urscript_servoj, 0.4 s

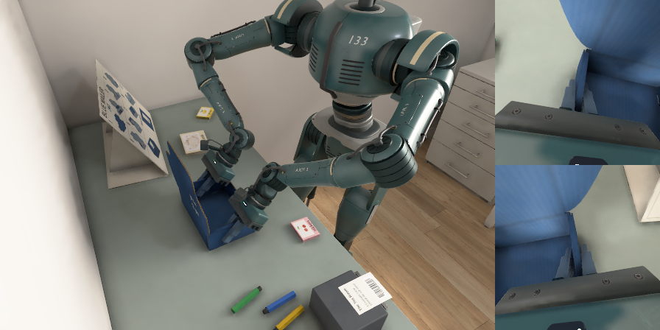R joints 79 27 -122 104 23 -75 115, 499 -144 31, 68 -19 -71, -19 -98 8, 14. L joints 79 21 -121 94 20 -53 103, 541 52 30, 69 -14 -71, -19 -98 0, 9. Torso joints 453. Base. Camera 886 566 770, -49 -60 -63, -77 64 0
servoj([1.3772, 0.4650, -2.1346, 1.8157, 0.3979, -1.3124, 2.0117]) # right
rq_move(222) # right
servoj([1.3837, 0.3585, -2.1087, 1.6377, 0.3507, -0.9307, 1.7911]) # left
rq_move(233) # left
set_torso([0.453])
set_base([0.000, 0.000, 0.0000])

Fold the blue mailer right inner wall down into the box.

servoj([1.3473, 0.4544, -2.1535, 1.7665, 0.3671, -1.2910, 2.0175]) # right
rq_move(227) # right
servoj([1.3597, 0.3522, -2.1144, 1.6130, 0.3186, -0.9149, 1.8041]) # left
rq_move(238) # left
set_torso([0.451])
set_base([0.000, 0.000, 0.0001])
